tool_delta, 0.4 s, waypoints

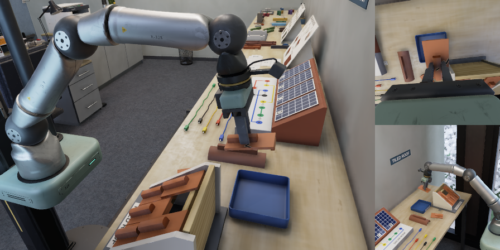R 112 324 509, 19 98 -7, -34 0 -94, 19. Camera 542, -3 49 87, 100 6 0

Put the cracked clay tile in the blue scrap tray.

R506474642500486501482
